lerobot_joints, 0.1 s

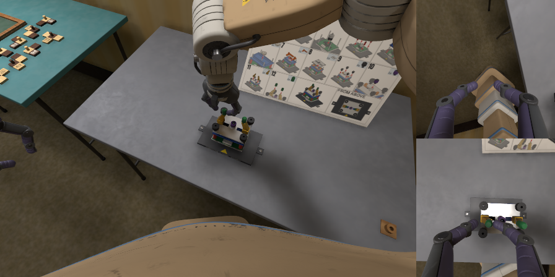R joints 104 -9 -120 77 -67 6 -64, 449 -77 153, 22 -12 -97, -50 -86 0, 26, tips 0 -22 146, 0 21 146. L joints 130 63 -129 124 -77 11 -81, 308 399 218, 0 0 -100, 68 -73 0, 29, tips 0 23 146, 0 -22 146. Torso joints 516. Base. Head -5 60. Camera 87 -3 619, 50 -4 -87, -8 -100 0
{"right_j1.pos": 104.1, "right_j2.pos": -8.8, "right_j3.pos": -120.5, "right_j4.pos": 77.2, "right_j5.pos": -67.2, "right_j6.pos": 6.2, "right_j7.pos": -63.5, "right_grip.pos": 21, "right_thumb_x.pos": 0.0, "right_thumb_y.pos": -21.7, "right_thumb_z.pos": 145.7, "right_index_x.pos": 0.0, "right_index_y.pos": 20.9, "right_index_z.pos": 146.3, "left_j1.pos": 129.9, "left_j2.pos": 62.9, "left_j3.pos": -129.4, "left_j4.pos": 124.0, "left_j5.pos": -77.4, "left_j6.pos": 11.3, "left_j7.pos": -80.8, "left_grip.pos": 23, "left_thumb_x.pos": 0.0, "left_thumb_y.pos": 23.0, "left_thumb_z.pos": 146.2, "left_index_x.pos": 0.0, "left_index_y.pos": -22.2, "left_index_z.pos": 146.5, "t1.pos": 516.2, "forward.pos": 0.0, "left.pos": 0.0, "turn_left.pos": 0.0, "pan.pos": -4.9, "tilt.pos": 59.9}

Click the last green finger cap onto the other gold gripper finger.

{"right_j1.pos": 104.0, "right_j2.pos": -9.6, "right_j3.pos": -120.6, "right_j4.pos": 76.0, "right_j5.pos": -67.2, "right_j6.pos": 6.5, "right_j7.pos": -63.9, "right_grip.pos": 21, "right_thumb_x.pos": 0.0, "right_thumb_y.pos": -21.9, "right_thumb_z.pos": 145.6, "right_index_x.pos": 0.0, "right_index_y.pos": 20.9, "right_index_z.pos": 146.2, "left_j1.pos": 129.8, "left_j2.pos": 62.8, "left_j3.pos": -129.4, "left_j4.pos": 123.9, "left_j5.pos": -77.4, "left_j6.pos": 11.3, "left_j7.pos": -80.8, "left_grip.pos": 23, "left_thumb_x.pos": 0.0, "left_thumb_y.pos": 23.1, "left_thumb_z.pos": 146.2, "left_index_x.pos": 0.0, "left_index_y.pos": -22.0, "left_index_z.pos": 146.4, "t1.pos": 516.2, "forward.pos": 0.0, "left.pos": 0.0, "turn_left.pos": 0.0, "pan.pos": -4.9, "tilt.pos": 59.9}
